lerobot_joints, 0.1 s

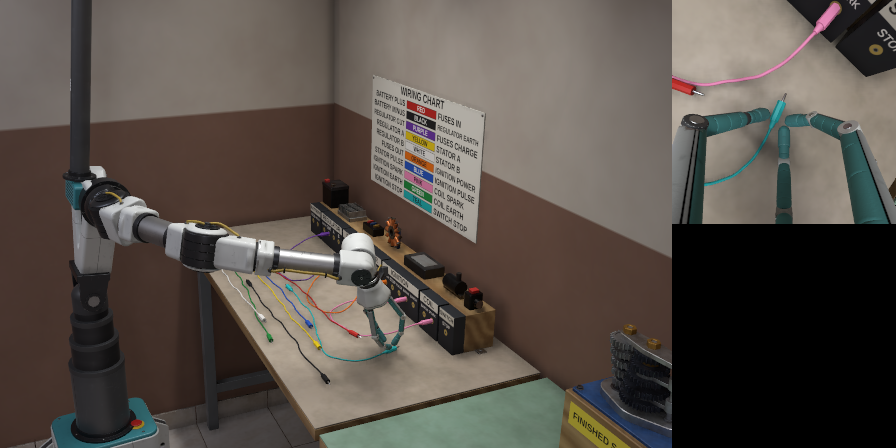R joints 112 76 -118 54 -68 63 -123, 620 -675 36, 35 4 -93, 10 -99 0, 16, tips 0 -27 199, 7 4 199, -7 4 200. Torso joints 264. Base. Camera -322 -2151 997, 44 83 -34, 88 -47 0
{"j1.pos": 111.7, "j2.pos": 75.7, "j3.pos": -118.2, "j4.pos": 53.7, "j5.pos": -67.7, "j6.pos": 63.2, "j7.pos": -123.1, "grip.pos": 9, "thumb_x.pos": 0.0, "thumb_y.pos": -26.5, "thumb_z.pos": 199.5, "index_x.pos": 7.1, "index_y.pos": 3.9, "index_z.pos": 199.4, "middle_x.pos": -7.3, "middle_y.pos": 4.3, "middle_z.pos": 199.6, "t1.pos": 263.7, "forward.pos": 0.0, "left.pos": 0.0, "turn_left.pos": 0.0}

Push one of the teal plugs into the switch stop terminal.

{"j1.pos": 106.7, "j2.pos": 73.9, "j3.pos": -117.4, "j4.pos": 50.0, "j5.pos": -62.3, "j6.pos": 62.0, "j7.pos": -132.1, "grip.pos": 10, "thumb_x.pos": 0.0, "thumb_y.pos": -26.8, "thumb_z.pos": 198.7, "index_x.pos": 7.6, "index_y.pos": 4.1, "index_z.pos": 199.4, "middle_x.pos": -7.3, "middle_y.pos": 4.6, "middle_z.pos": 199.7, "t1.pos": 263.7, "forward.pos": 0.0, "left.pos": 0.0, "turn_left.pos": 0.0}
